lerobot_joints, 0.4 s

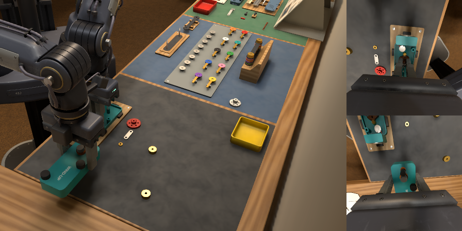R joints -9 66 41 55 -55 85 -85, 582 22 73, 0 0 -100, 74 67 0, 57. L joints -17 34 3 107 -28 49 -8, 424 97 32, 0 0 -100, -74 -67 0, 10. Torso joints 477. Base. Camera 1118 -32 643, -68 34 -65, 39 92 7
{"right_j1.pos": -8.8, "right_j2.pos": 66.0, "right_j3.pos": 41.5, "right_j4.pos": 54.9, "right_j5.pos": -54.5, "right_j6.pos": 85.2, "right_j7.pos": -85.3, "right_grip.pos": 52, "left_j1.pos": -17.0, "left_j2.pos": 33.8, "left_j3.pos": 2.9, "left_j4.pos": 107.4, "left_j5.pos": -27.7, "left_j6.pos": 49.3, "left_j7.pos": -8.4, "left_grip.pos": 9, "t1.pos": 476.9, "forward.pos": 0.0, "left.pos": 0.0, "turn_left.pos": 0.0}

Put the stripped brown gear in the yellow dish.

{"right_j1.pos": -8.8, "right_j2.pos": 66.0, "right_j3.pos": 41.5, "right_j4.pos": 54.9, "right_j5.pos": -54.5, "right_j6.pos": 85.2, "right_j7.pos": -85.3, "right_grip.pos": 48, "left_j1.pos": -17.4, "left_j2.pos": 32.4, "left_j3.pos": 3.2, "left_j4.pos": 107.0, "left_j5.pos": -27.3, "left_j6.pos": 51.0, "left_j7.pos": -8.6, "left_grip.pos": 6, "t1.pos": 477.0, "forward.pos": 0.0, "left.pos": -0.1, "turn_left.pos": 0.0}
